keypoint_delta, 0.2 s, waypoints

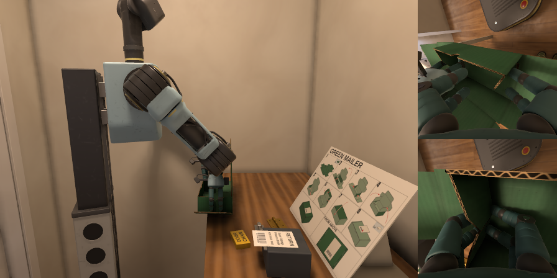R 22 461 933, -1 93 -38, 3 38 93, 0, tips 19 -4 127, 19 11 128, -19 3 124, -19 -11 127. L -1 415 1107, 8 79 -61, 12 60 79, 62, tips 19 40 120, 19 -38 120, -19 -38 120, -19 40 120. Base. Camera 1260, 0 19 98, 100 1 0

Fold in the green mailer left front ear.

R499506500502500499502501499t500515490i500508504m500493497r500514493 L493500465500497494501501502t500498499i500500500m500500500r500499500 B500500500
